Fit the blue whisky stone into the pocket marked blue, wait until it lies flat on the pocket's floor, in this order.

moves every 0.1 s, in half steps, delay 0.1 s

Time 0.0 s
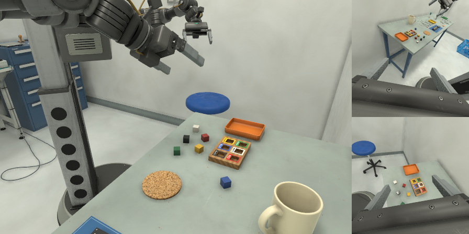C527 R504539397568559544570467437110e394498355 L524547537506550414400499493110e467526626

hold
R504506490501502501500
R511518474501506504486
R518536456503512508500
R525550438504518513469
R526562428506522517500
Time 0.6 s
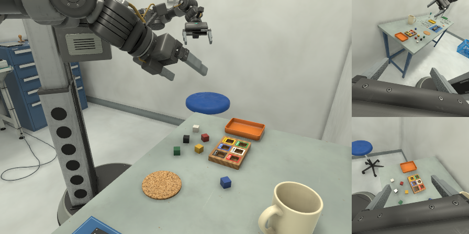C527 R507544390568561541567471432098e396498354 L524547537506550414400499493110e467526626

R524570422506524520471
R521574425506526520500e538510490
R521574425506528520481e541514490
R521576431506528520500
R521582433504528521500
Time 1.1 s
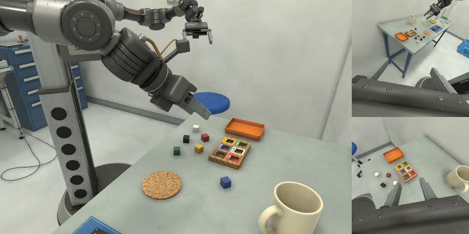C527 R513563371564571530554486417046e405500351 L524547537506550414400499493110e467526626

R524584442506526520500
R527582450504524518500
R525576463504520516500
R524564479503516511500e552518495
R523550491503512508500e545518497
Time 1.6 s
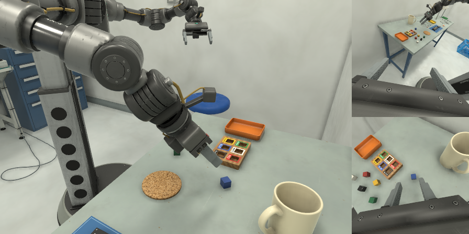C527 R519584358557579521537498407046e421502349 L524547537506551414400499493110e467526626

R518534498500510506500
R511520500499506504500
hold
R501500501
hold
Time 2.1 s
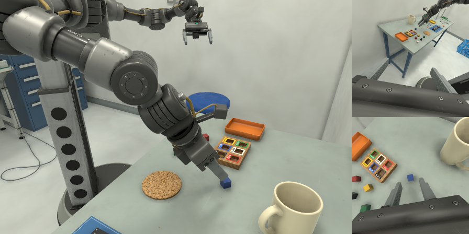C527 R523591357555582518532500405046e429505348 L524547537506550414400499493110e467526626

hold
R510508504
R520518508
R524528510
R523532508501500499500
R517530508
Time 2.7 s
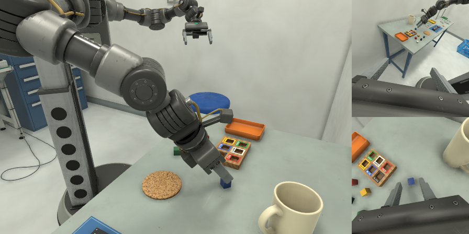C527 R527595359555581519532500405046e433505349 L524547537506550414400499493110e467526626

R513524504
R509518503
R506512503
R501506501
R500502500
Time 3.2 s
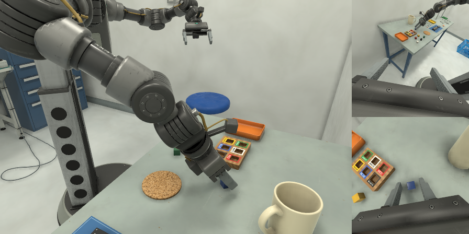C527 R530600360555581519532500405046e440506349 L524547537506550414400499493110e467526626

hold
R500500500500500500460
R501500501500500500460
R501500501500500500460
R500500500500500500470
hold
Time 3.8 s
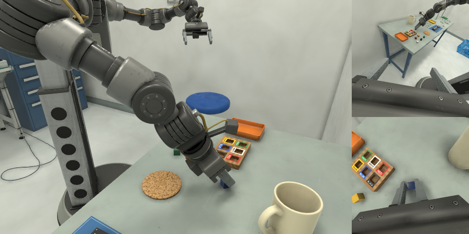C527 R530600360555581519532500405019e440506349 L524547537506550414400499493110e467526626

hold
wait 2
R500486503500502500500
R501470504500504500500
R503456514500514500500
R506452525501524501500
